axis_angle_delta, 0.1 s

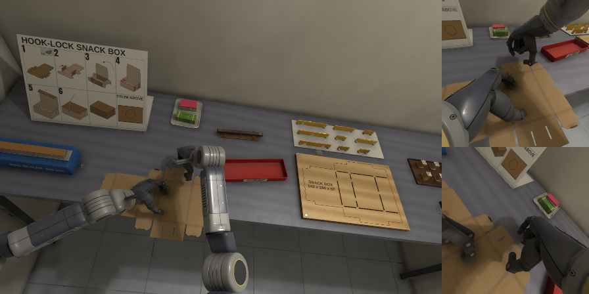R 713 -125 26, -14 9 -99, 90 43 -9, 29, tips 16 16 107, 16 78 107, 6 44 74, -10 40 66, -21 39 59. L 587 -79 23, -6 -63 -78, -100 -1 9, 59, tips 15 -9 124, 24 -84 125, 7 -82 125, -10 -40 66, -21 -39 60. Base. Camera 236 -171 884, 57 -8 -82, 8 -99 15

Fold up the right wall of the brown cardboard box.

right position: 0.0 -0.2 -0.6; rotation: -0.05 -0.02 -1.00 0.3; gripper: 2.9; thumb: 0.0 0.0 0.0; index: 0.0 0.0 0.0; middle: 0.0 0.0 0.1; ring: 0.0 0.0 0.0; little: 0.1 0.0 0.0
left position: -0.1 0.0 -0.3; rotation: 0.35 0.93 -0.13 0.5; gripper: 6.1; thumb: 0.0 0.1 0.0; index: 0.0 0.1 0.0; middle: -0.1 -0.5 0.2; ring: 0.0 0.0 0.0; little: -0.1 0.0 0.0
